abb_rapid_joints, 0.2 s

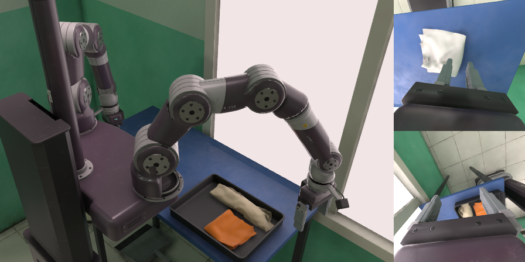R joints 42 31 38 76 -1 36 -122, 379 -475 170, -1 0 -100, -99 16 1, 93. L joints 37 15 83 63 12 25 -62, 304 351 62, -3 -13 -99, 24 96 -13, 34. Torso joints 809. Base. Camera -444 -794 1041, 60 56 -58, 69 -72 1
T_ROB_R: MoveAbsJ [41.8,30.8,37.8,75.8,-0.6,35.7,-122.0], vmax, fine, tool0;
T_ROB_R: g_MoveTo 92.5;
T_ROB_L: MoveAbsJ [37.5,15.2,82.7,63.3,11.8,25.0,-62.5], vmax, fine, tool0;
T_ROB_L: g_MoveTo 34.0;
Set_torso [808.5];
Set_base [0.0,0.0,0.0];

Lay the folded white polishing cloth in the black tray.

T_ROB_L: MoveAbsJ [37.4,17.2,82.7,62.1,12.0,24.3,-62.7], vmax, fine, tool0;
T_ROB_L: g_MoveTo 37.0;
Set_base [0.0,-0.2,0.0];
